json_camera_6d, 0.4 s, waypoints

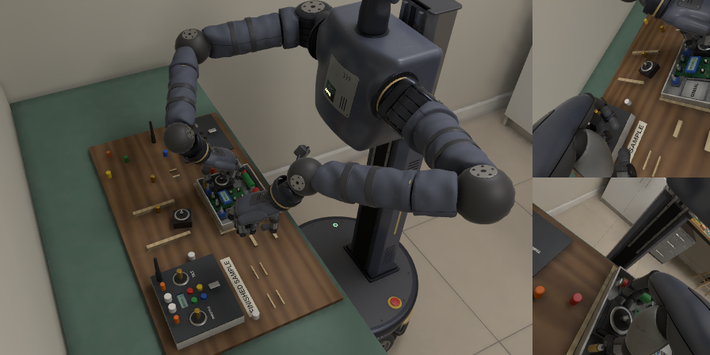R -118 7 1403, -1 71 70, 90 -30 32, 44, tips 15 16 124, 24 75 126, 6 75 125, -10 43 56, -22 41 51. L -26 116 1148, -1 72 69, 98 13 -12, 15, tips 17 -25 106, 17 -68 108, 6 -44 74, -10 -40 66, -21 -39 60. Base. Camera 1018, 1 -72 -69
{"right": {"position": [-0.118, 0.007, 1.403], "rotation": [-0.435, -0.633, 0.640, 0.900, -0.297, 0.318], "gripper": 0.044, "thumb": [0.015, 0.016, 0.124], "index": [0.024, 0.075, 0.126], "middle": [0.006, 0.075, 0.125], "ring": [-0.010, 0.043, 0.056], "little": [-0.022, 0.041, 0.051]}, "left": {"position": [-0.026, 0.116, 1.148], "rotation": [0.174, -0.680, 0.712, 0.985, 0.126, -0.120], "gripper": 0.015, "thumb": [0.017, -0.025, 0.106], "index": [0.017, -0.068, 0.108], "middle": [0.006, -0.044, 0.074], "ring": [-0.010, -0.040, 0.066], "little": [-0.021, -0.039, 0.060]}, "base": [0.000, 0.000, 0.000]}

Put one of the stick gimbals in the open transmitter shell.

{"right": {"position": [-0.119, -0.002, 1.395], "rotation": [-0.435, -0.631, 0.642, 0.900, -0.301, 0.314], "gripper": 0.051, "thumb": [0.015, 0.013, 0.124], "index": [0.024, 0.080, 0.126], "middle": [0.006, 0.079, 0.125], "ring": [-0.010, 0.042, 0.058], "little": [-0.022, 0.040, 0.052]}, "left": {"position": [-0.026, 0.115, 1.148], "rotation": [0.174, -0.680, 0.712, 0.985, 0.126, -0.120], "gripper": 0.015, "thumb": [0.017, -0.025, 0.106], "index": [0.017, -0.067, 0.108], "middle": [0.006, -0.044, 0.074], "ring": [-0.010, -0.040, 0.066], "little": [-0.021, -0.039, 0.060]}, "base": [0.000, 0.000, 0.001]}
